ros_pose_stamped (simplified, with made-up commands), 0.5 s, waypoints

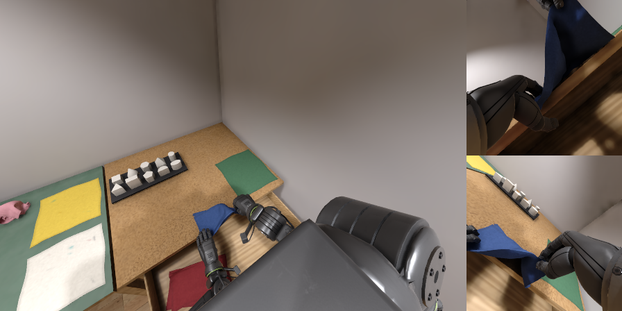R 337 -212 897, 26 0 -96, 96 0 26, 0, tips 14 34 103, 17 45 105, 4 38 105, -11 38 102, -23 40 92. L 348 -69 768, 70 -12 -70, -69 12 -71, 47, tips 13 -12 105, 18 -71 106, 3 -72 106, -11 -68 103, -23 -65 92. Base. Camera 118 -45 1496, 58 -38 -72, -55 -84 0
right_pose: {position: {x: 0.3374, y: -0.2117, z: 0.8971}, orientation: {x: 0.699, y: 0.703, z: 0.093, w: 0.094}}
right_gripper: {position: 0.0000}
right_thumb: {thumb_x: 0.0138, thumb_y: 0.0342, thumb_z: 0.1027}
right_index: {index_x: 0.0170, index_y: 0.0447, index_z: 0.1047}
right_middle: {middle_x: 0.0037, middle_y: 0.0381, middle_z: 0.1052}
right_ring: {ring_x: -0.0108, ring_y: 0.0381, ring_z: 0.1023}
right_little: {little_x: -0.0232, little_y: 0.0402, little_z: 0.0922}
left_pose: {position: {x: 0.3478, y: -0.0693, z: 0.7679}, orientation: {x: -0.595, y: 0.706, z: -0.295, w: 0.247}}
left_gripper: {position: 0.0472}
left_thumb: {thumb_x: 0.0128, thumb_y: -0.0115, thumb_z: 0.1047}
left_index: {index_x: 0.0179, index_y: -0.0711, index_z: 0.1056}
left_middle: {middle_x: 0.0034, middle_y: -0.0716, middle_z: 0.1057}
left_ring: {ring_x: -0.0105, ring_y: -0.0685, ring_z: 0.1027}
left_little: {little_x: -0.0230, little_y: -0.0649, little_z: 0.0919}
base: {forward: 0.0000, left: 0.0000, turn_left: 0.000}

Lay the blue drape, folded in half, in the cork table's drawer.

right_pose: {position: {x: 0.3374, y: -0.2115, z: 0.8971}, orientation: {x: 0.699, y: 0.703, z: 0.093, w: 0.094}}
right_thumb: {thumb_x: 0.0176, thumb_y: 0.0643, thumb_z: 0.0845}
right_index: {index_x: 0.0163, index_y: 0.0268, index_z: 0.0951}
right_middle: {middle_x: 0.0046, middle_y: 0.0285, middle_z: 0.0990}
right_little: {little_x: -0.0234, little_y: 0.0411, little_z: 0.0918}
left_pose: {position: {x: 0.3573, y: -0.0707, z: 0.7778}, orientation: {x: -0.592, y: 0.710, z: -0.292, w: 0.245}}
left_gripper: {position: 0.0363}
left_thumb: {thumb_x: 0.0128, thumb_y: -0.0178, thumb_z: 0.1037}
left_index: {index_x: 0.0179, index_y: -0.0623, index_z: 0.1059}
left_middle: {middle_x: 0.0034, middle_y: -0.0732, middle_z: 0.1054}
left_ring: {ring_x: -0.0105, ring_y: -0.0636, ring_z: 0.1020}
left_little: {little_x: -0.0231, little_y: -0.0647, little_z: 0.0919}
